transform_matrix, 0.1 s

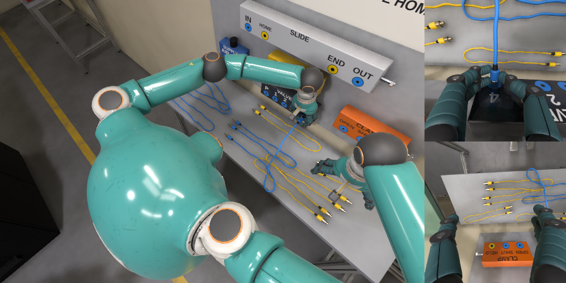R 333 -334 1061, 13 -1 -99, -1 100 -1, 126, tips 0 -75 146, 12 74 147, -12 74 147. L 539 -90 909, 12 0 -99, 0 100 0, 9, tips 0 12 144, 12 -14 146, -12 -13 145. Base. Camera 12 -297 1675, 25 44 -86, 73 -67 -13
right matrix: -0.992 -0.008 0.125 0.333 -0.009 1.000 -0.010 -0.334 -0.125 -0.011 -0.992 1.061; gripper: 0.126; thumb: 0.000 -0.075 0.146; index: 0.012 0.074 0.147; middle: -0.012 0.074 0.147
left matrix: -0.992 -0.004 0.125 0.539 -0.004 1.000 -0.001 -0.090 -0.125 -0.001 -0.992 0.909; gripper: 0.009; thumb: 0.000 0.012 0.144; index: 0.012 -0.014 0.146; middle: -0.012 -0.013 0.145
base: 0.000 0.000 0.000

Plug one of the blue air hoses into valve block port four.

right matrix: -0.992 -0.008 0.123 0.335 -0.009 1.000 -0.010 -0.334 -0.123 -0.011 -0.992 1.060
left matrix: -0.990 -0.010 0.139 0.550 -0.010 1.000 -0.001 -0.088 -0.139 -0.002 -0.990 0.909; gripper: 0.000; thumb: 0.000 -0.018 0.126; index: 0.012 0.013 0.133; middle: -0.012 0.010 0.134
